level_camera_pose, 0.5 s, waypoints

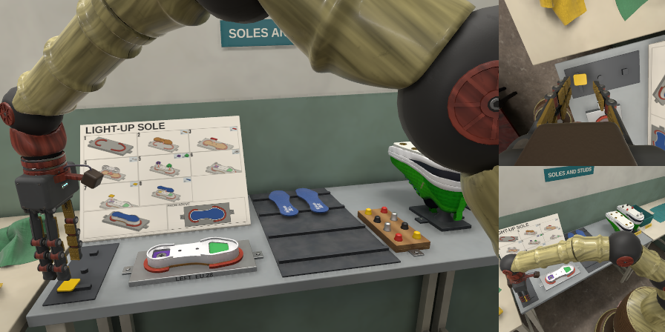R -353 334 530, -4 100 4, 5 -4 100, 49. Base. Camera 1202, -1 30 95, 100 4 0
R412583383496600504505496600049 B500500500

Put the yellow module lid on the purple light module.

R411584382500600501501499600049
